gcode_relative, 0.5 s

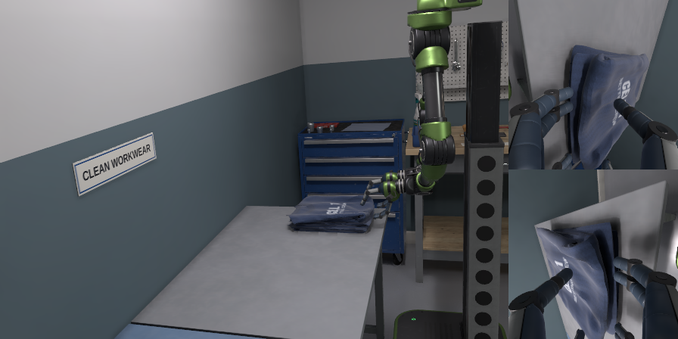R 312 -71 82, 71 -2 -71, -71 1 -71, 59, tips 0 -39 146, 12 37 147, -12 37 147. L 315 67 82, 71 -1 -70, 70 -1 71, 58, tips 0 38 146, 12 -37 147, -12 -37 147. Base. Camera 119 2113 805, 31 -92 -25, -95 -30 -9

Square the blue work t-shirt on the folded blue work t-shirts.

T1 G91 G1 X4.0 Y-14.0 Z15.0 A0.3 B7.5 C0.0 S60.6
T2 G91 G1 X3.7 Y13.8 Z15.1 A0.1 B7.4 C0.1 S60.5
